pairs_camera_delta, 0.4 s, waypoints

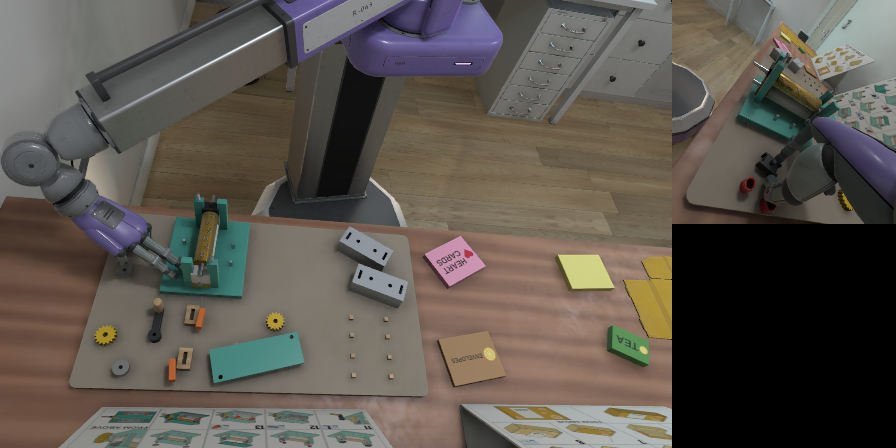R -357 46 808, -17 57 80, 94 33 -3, 64, tips 20 26 122, 21 60 122, 4 150 97, -18 141 93, -17 29 64. Base. Camera 766, 18 -57 -81

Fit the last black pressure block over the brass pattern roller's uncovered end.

grip=-22 thumb thumb_x=+1 thumb_y=+29 thumb_z=-6 index index_x=-1 index_y=-19 index_z=-7 middle middle_x=+0 middle_y=+0 middle_z=+0 ring ring_x=+0 ring_y=+0 ring_z=+0 little little_x=+0 little_y=+0 little_z=+0 | base forward=+0 left=+0 turn_left=+0.0
